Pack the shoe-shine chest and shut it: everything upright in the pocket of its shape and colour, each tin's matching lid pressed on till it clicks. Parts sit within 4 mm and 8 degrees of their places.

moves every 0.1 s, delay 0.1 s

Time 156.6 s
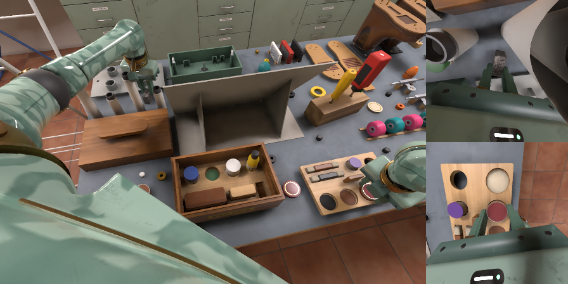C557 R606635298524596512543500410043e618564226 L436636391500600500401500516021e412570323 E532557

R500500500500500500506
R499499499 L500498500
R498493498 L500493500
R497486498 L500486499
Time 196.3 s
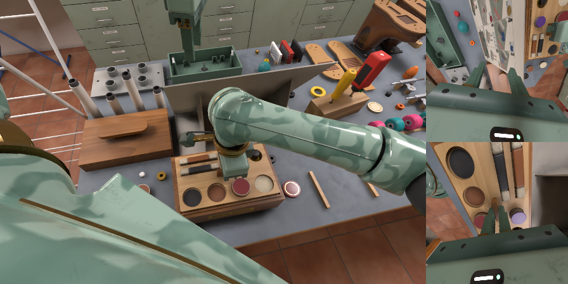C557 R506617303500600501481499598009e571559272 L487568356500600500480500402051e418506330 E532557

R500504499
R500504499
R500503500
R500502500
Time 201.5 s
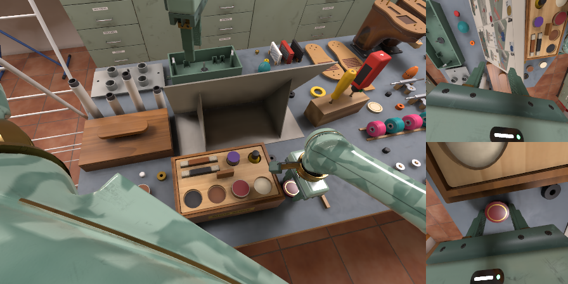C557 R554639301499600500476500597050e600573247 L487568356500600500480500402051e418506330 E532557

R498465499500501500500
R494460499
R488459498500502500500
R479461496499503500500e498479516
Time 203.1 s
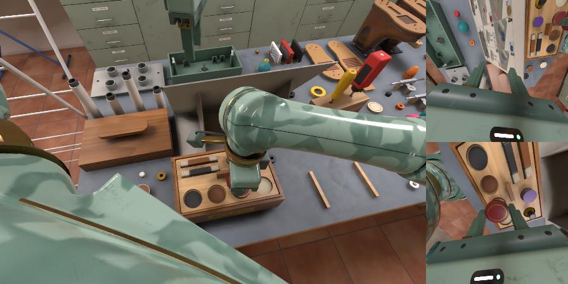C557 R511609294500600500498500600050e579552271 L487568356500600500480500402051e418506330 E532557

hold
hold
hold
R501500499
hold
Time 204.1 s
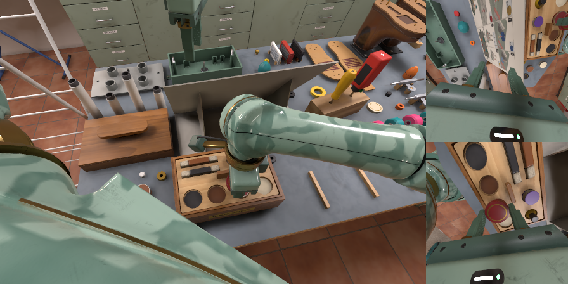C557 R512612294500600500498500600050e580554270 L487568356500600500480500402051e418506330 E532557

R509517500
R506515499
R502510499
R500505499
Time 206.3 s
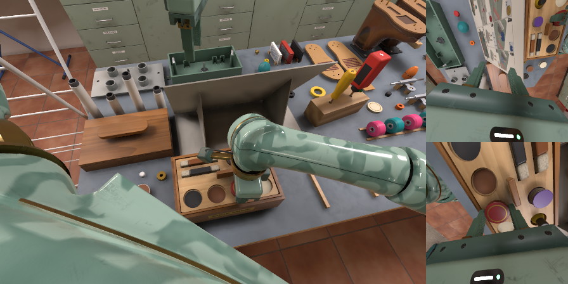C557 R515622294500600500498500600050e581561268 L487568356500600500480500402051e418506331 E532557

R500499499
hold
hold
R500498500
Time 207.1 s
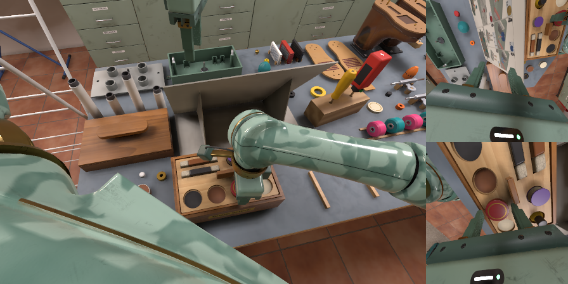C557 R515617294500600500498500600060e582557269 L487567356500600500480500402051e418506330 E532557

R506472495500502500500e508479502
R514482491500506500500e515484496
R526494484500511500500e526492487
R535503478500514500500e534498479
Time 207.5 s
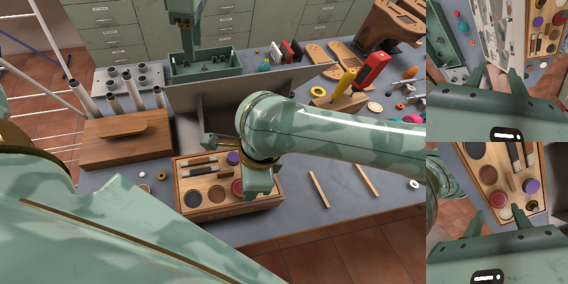C557 R519607291500600500504500600060e589550266 L487568356500600500480500402051e418506330 E532557

R541508474499516500500e538502472
R543509473499518500500e539502467
R544509473499518500500e538502462
R544509472499518499500e536502458
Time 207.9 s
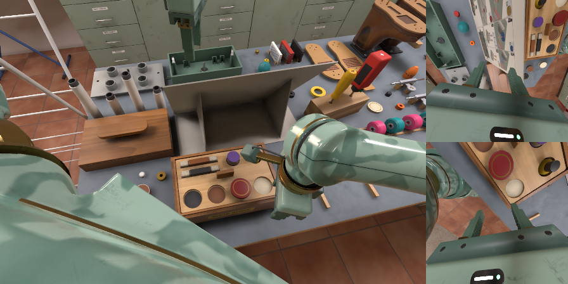C557 R537610281499600500529500596060e606550252 L487567356500600500480500402051e418506330 E532557

R544509472499518499500
R543509473500518500500
R540508475500517500500
R535507478499515499500
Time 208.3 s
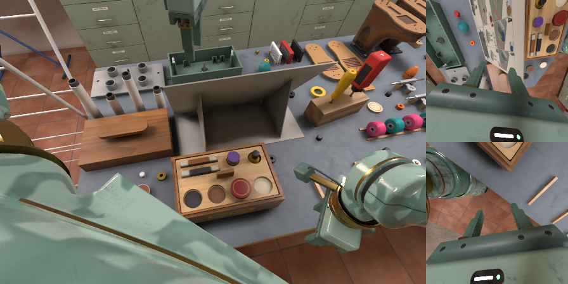C557 R556614269499600500554500584060e620551231 L487568356500600500480500402051e418506330 E532557

R526505484499511499500
R516503490500506500500
R507501495
hold
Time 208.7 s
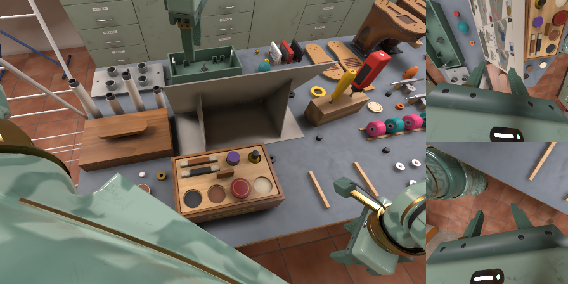C557 R566616263499600500565501576060e624550221 L487568356500600500480500402051e418506330 E532557

hold
hold
hold
B500499502
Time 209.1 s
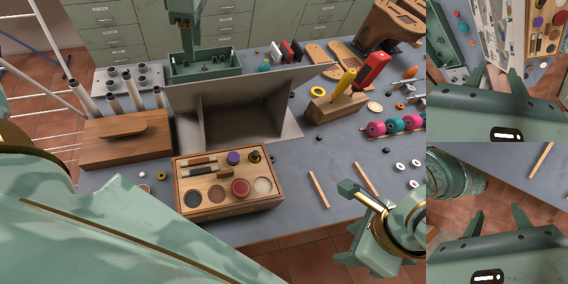C557 R566616263500600500565501576060e624550221 L487568356500600500480500402051e418506330 E532557

B500496507
B501491515
B502485524
R501500499500501500500 B502480532
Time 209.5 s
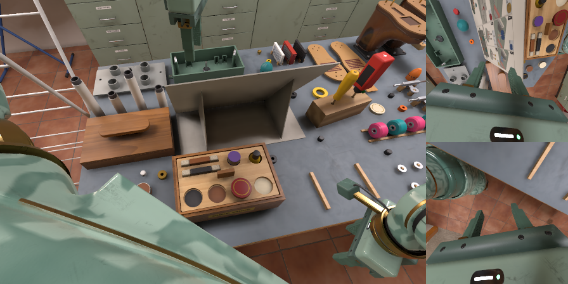C557 R566616263500600500565500576060e625550222 L487568356500600500480500402051e418506329 E532557

B503476540
B504472547
B504468553
B505464559
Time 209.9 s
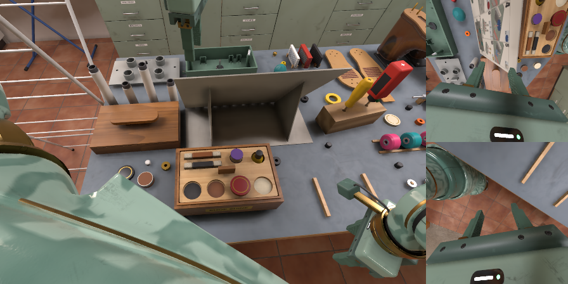C557 R566616263500600500565500576060e626550223 L487568356500600500480500402051e418506328 E532557

B506461565
B506458570
B506456574
B507454576
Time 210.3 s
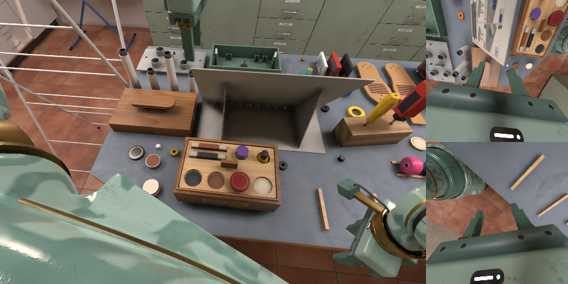C557 R566616263500600500565500576060e626550224 L487568356500600500480500402051e417506327 E532557

B508452580
B508451581
B508450582
B508451582
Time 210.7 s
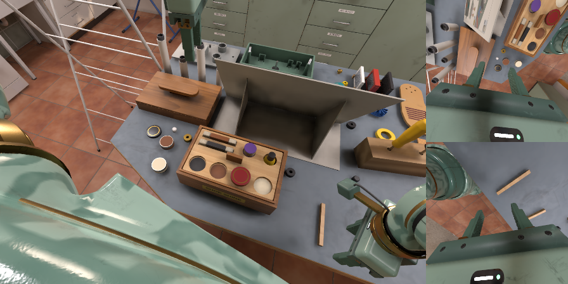C557 R566616263500600500565501576060e626550224 L487568356500600500480500402051e417506327 E532557

B508451582
B507452580
B507453577
B507455574
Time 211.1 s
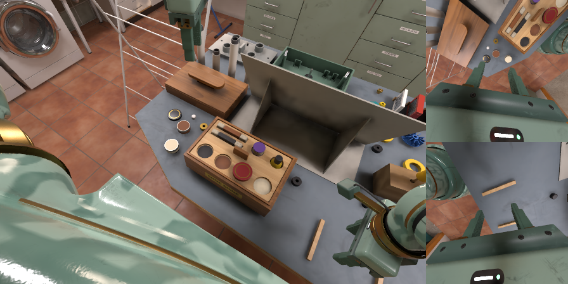C557 R566616263500600500565501576060e626550224 L487568356500600500480500402051e417506327 E532557

B506458570
B506461565
B505464560
B504468554
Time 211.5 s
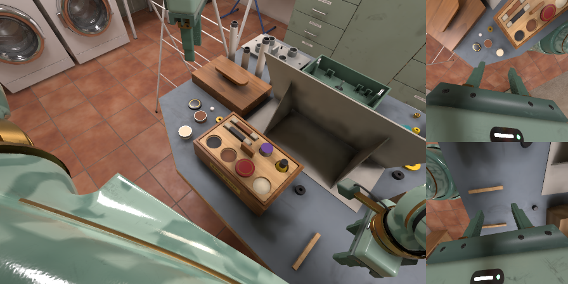C557 R566616263500600500565500576060e625550223 L487567356500600500480500402051e418506328 E532557

B504472547
B503476540
B502480532
B501485524
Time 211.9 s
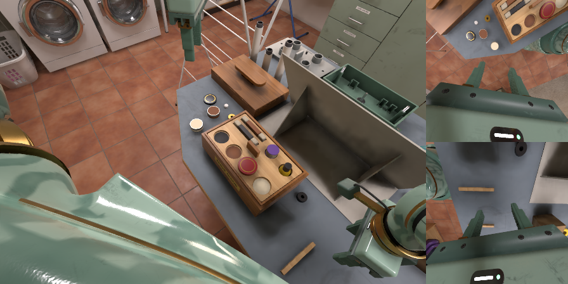C557 R566616263500600500565501576060e624550222 L487568356500600500480500402051e418506329 E532557

B501490517
B501495509
hold
hold
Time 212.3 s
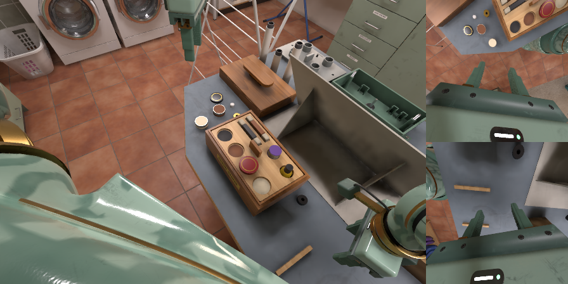C557 R566616263500600500565501576060e624550221 L487568356500600500480500402051e418506330 E532557

hold
hold
E490500
E467501
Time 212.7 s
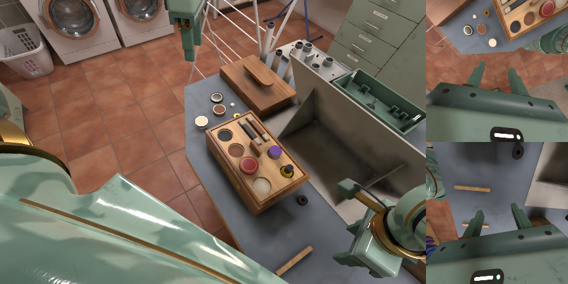C557 R566616263500600500565500576060e624550221 L487568356500600500480500402051e418506330 E531557

E434502
E401504
E377504
E368505
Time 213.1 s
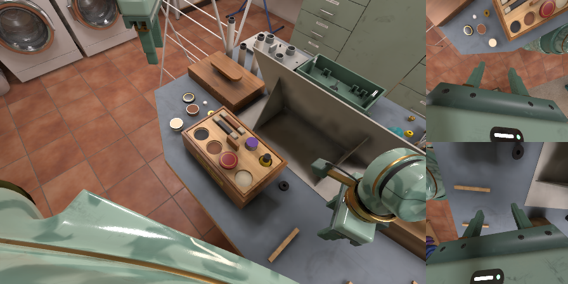C558 R554616282500600500540500592060e622550258 L451567348500600500509500400051e393506303 E514558

E375504
E396503
E430502
hold
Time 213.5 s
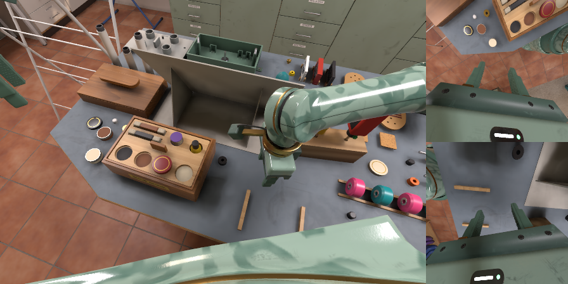C559 R522616303500600500490500599060e592550316 L400567309500600500557500418051e372506242 E485559

hold
hold
hold
hold
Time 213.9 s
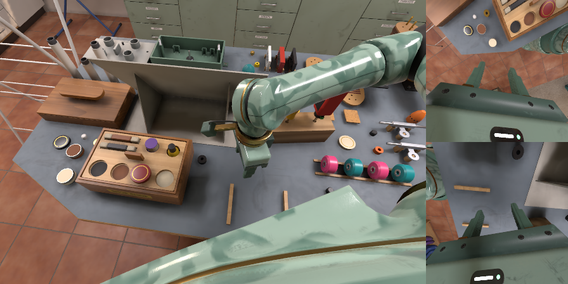C559 R516616305500600500481500598060e585550324 L394567301500600500564500423051e372505231 E480559

hold
R501500500 L500500500500500500504
R506500501 L497504502500499500500
R513499502500500500503 L494511504500498500504
R524499505 L493524505500498500500
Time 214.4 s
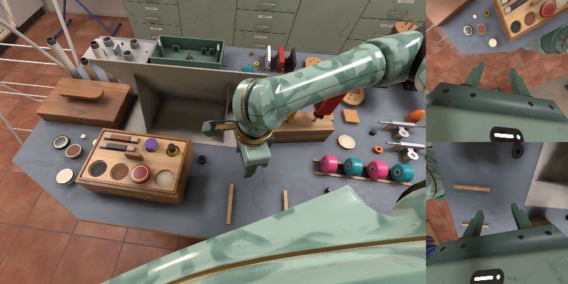C559 R518616306500600500481500598062e588549323 L393568302500600500565500424059e371507232 E480559

R535500508500501500500 L494536504500498500500
R543500510 L497542503
R547500511500501500500 L499544501
R550500510500502500500 L499544500
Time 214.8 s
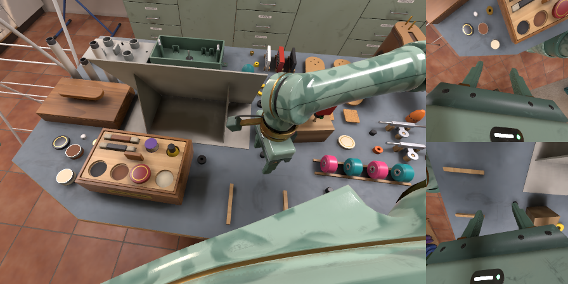C559 R534616310500600499482500598063e607546311 L391585303500600500567500425059e370515235 E480559

R550500508501502500503 L500544499
R549500506 L500543499e500517508
R550500505 L500543499500499500500
R551500503500501499500 L500543499
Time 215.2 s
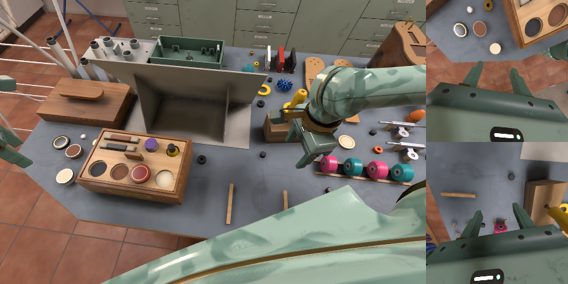C559 R556616313499600500484500599066e623538291 L390604304500600500567500425059e370524239 E480559

R550500500 L500543499
R550500498500501500500 L500543500e501528506
R550500498500501500500 L500541500
R550501502500501500500e507489464 L499532499
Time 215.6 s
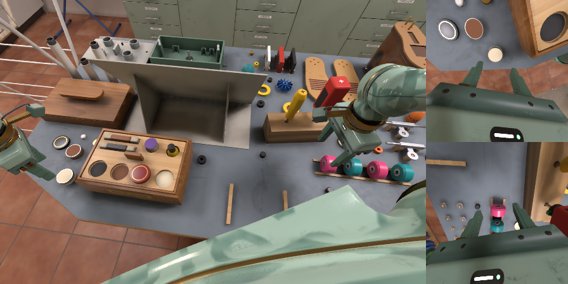C559 R578616314499600500486500599066e631530272 L390624303501600499567499426059e370535243 E480559

R549503507500501499500e504493474 L499522499
R544507516500502499500e502498489 L500511500
R537511527e500505505 L500503500
R526515536500501500500
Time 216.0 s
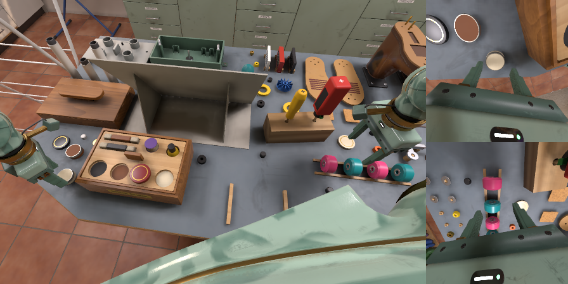C559 R598618319500600500488500599066e632530266 L390632304500600500567500426059e371538245 E480559

R516518541500501500500 L500500500
R509524534
R505529523
R502526512
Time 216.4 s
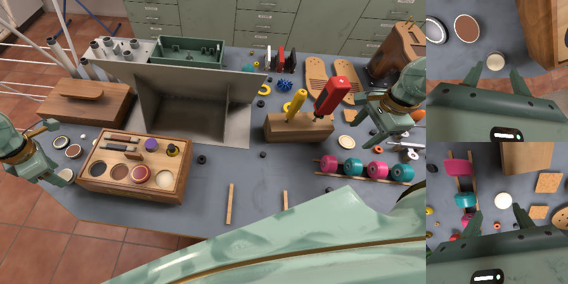C559 R605627334499600499489501599066e629534279 L390632303500600500567500426059e371538244 E480559

R500519503
R499510500
hold
R499501499
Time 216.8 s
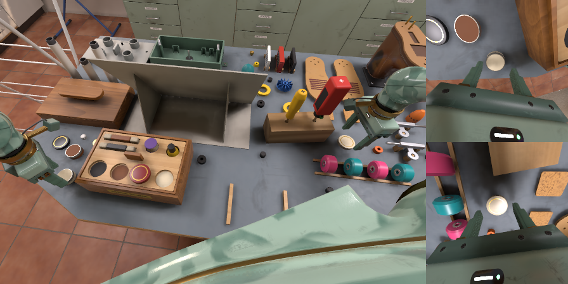C559 R605634336500600500489500599066e627536283 L390632303500600500567500426059e371538244 E480559

hold
hold
hold
R500506500500501500500 L500505503
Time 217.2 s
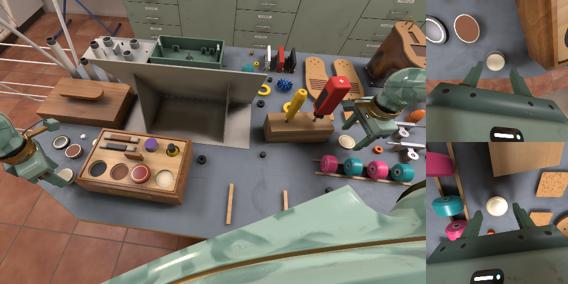C559 R605635336500600500489500599066e627536283 L390632303500600500567500426059e371538244 E480559

R499512500 L500511506500500501500
R499515500 L501514505
R500513500 L501513502
R500508499 L500508500501500500500
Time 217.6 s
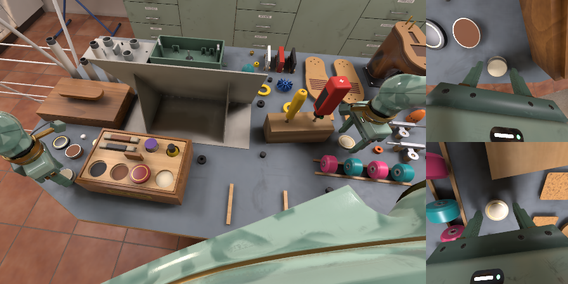C559 R605640336500600500490500599066e626538286 L390638305500600500567500426059e373542247 E480559

hold
hold
R500500500500500500473 L500499499500501500480
hold
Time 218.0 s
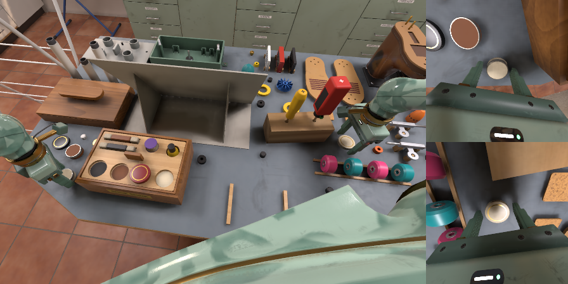C559 R605641336500600500490500599050e626538286 L390638305500600500567500425054e373542247 E480559

R500499499 L500499500500500500500
hold
hold
L500500500500500500494
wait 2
R500494500 L500494499
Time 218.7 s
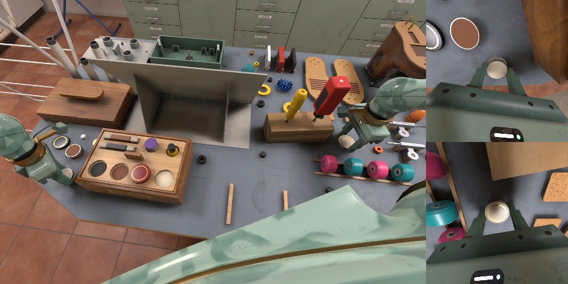C559 R605641336500600500490500599050e626538286 L390638305500600500567500425043e373542247 E480559

R500486500 L500486499
R500473499 L501474499
R500464497 L503464499
R498461490 L509460499
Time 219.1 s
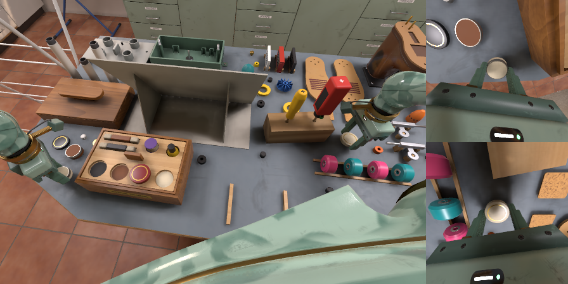C559 R605633336500600500490500599050e628535280 L391630305500600500567501425043e371537244 E480559

R493463480500500500500 L517460498
R488471467e508489467 L529466496
R483481458e506491467 L538475494
R472488461e503493479 L545485493
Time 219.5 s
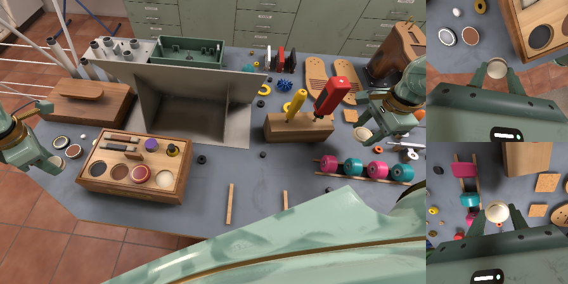C559 R601619325500600501490499599050e632530267 L400615304499600501567501426043e371528245 E480559

R461491470499500500500e501499494 L548493493
R453493481 L550498494
R448495490 L551499494e519494528
R448496497 L550499494500500500500e522492529
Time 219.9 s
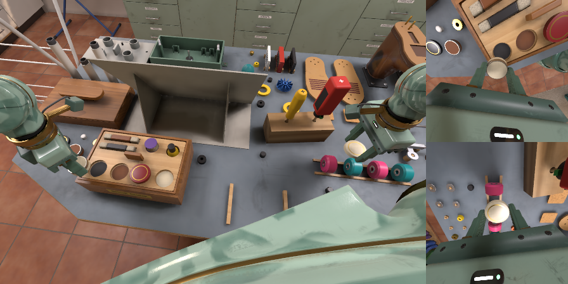C559 R584615314501600500490500600050e631531271 L422612301500600500567501425043e378525255 E480559

R448496501 L550499494
R449497502 L550499493
R449498503 L550499493
R451498504 L550498494
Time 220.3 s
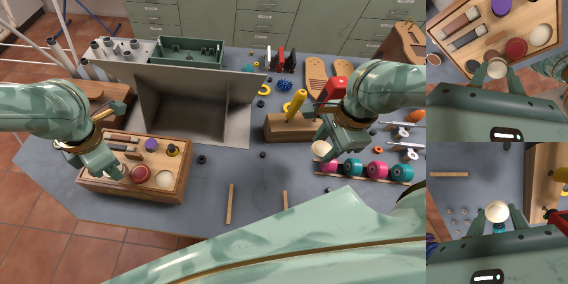C559 R561614314501600500490500599050e623538291 L444612299499600500567501426043e390523268 E480559

R453498504 L549499494
R456499504 L542501495500499500500
R461499503 L532503496
R471499503 L519509497
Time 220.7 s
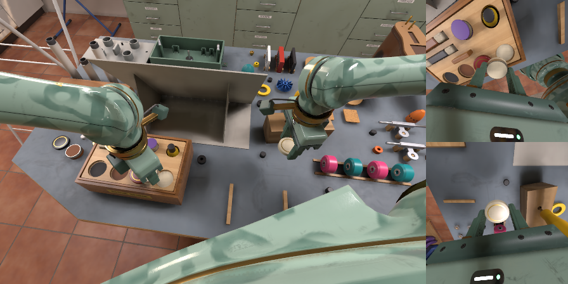C559 R541613316501600500490500600050e609545309 L464612297499600500567500426043e404523278 E480559

R481500501e482500516 L508513498
R491500500e491499508 L502509499
L500503500
hold
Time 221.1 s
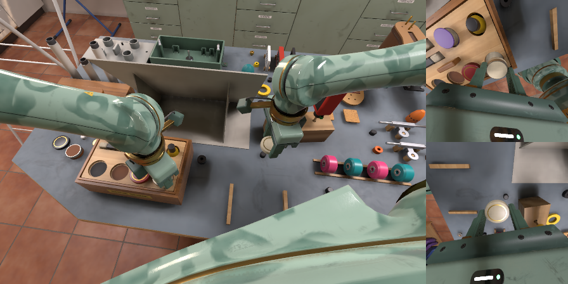C559 R534613316500600500490500600050e605545313 L468616296500600500567500426043e406526280 E480559

R500499500
hold
hold
hold
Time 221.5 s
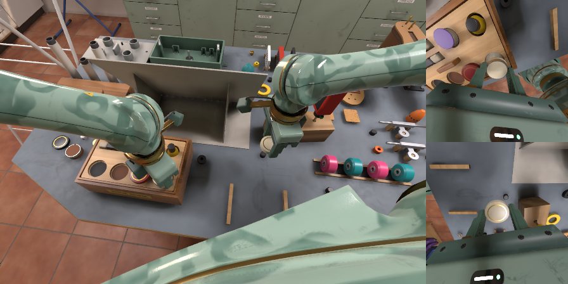C559 R534613316500600500490500600050e605545313 L468616296500600500567500426043e406526280 E480559

hold
L500501501
L499501502500501500500
L499502503
L500502504
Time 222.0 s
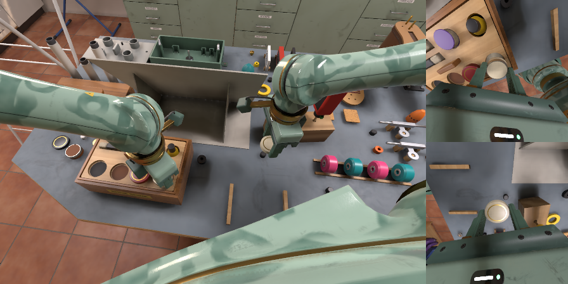C559 R534613316500600500490500600050e605545313 L468616297500600500567500426043e406526280 E480559

L500503503
L500503502
L500504501
L500505500
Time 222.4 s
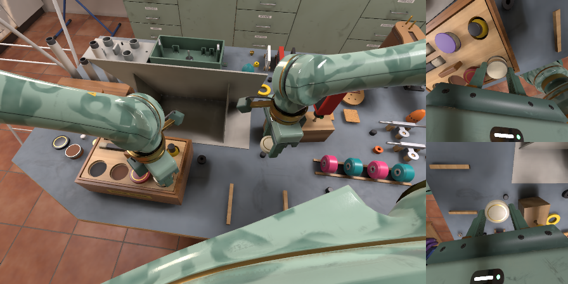C559 R534613316500600500490500600050e605545313 L468618298500600500567500425043e406528280 E480559

L500505499
L500504499
L500504500
L500503500
